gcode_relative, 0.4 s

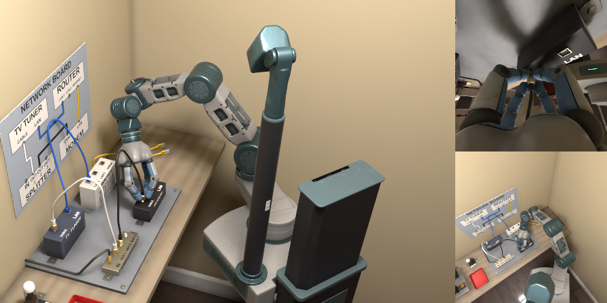R 323 302 90, -57 10 -81, -69 -59 41, 20, tips 0 -19 157, 20 0 157, 0 20 157, -20 0 157. Base. Camera -910 912 1312, 64 -47 -61, -55 -83 7

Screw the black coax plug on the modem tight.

G91 G1 X-0.7 Y-0.3 Z-0.4 A-0.1 B0.0 C-10.7 S1.4
M100 (thumb) 0.0 1.1 -0.5
M100 (index) -0.5 0.0 -0.3
M100 (middle) 0.0 -1.5 -0.5
M100 (ring) 0.9 0.0 -0.8
